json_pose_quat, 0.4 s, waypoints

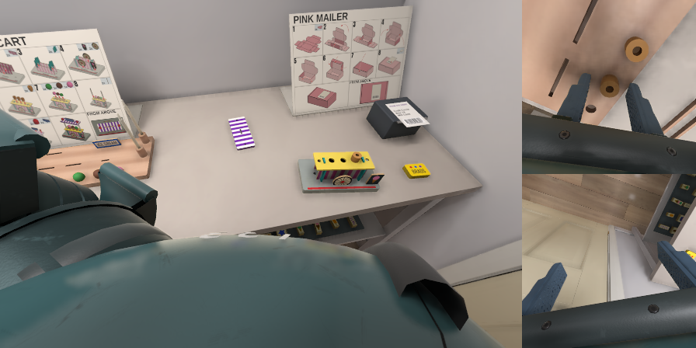R 331 -335 1143, 0 0 -100, 30 95 0, 110. L -31 813 838, 0 0 -100, -49 -87 0, 44. Base. Head 31 53. Camera 93 38 1277, 52 31 -80, 51 -86 0
{"right": {"position": [0.331, -0.335, 1.143], "rotation": [0.000, 0.150, 0.989, 0.001], "gripper": 0.110}, "left": {"position": [-0.031, 0.813, 0.838], "rotation": [0.002, -0.967, 0.254, 0.002], "gripper": 0.044}, "base": [0.000, 0.000, 0.000], "head": [0.535, 0.920]}

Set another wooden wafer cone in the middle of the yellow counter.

{"right": {"rotation": [0.001, 0.150, 0.989, 0.000]}, "left": {"position": [-0.031, 0.813, 0.832], "rotation": [0.003, -0.967, 0.254, 0.002], "gripper": 0.033}, "head": [0.534, 0.918]}
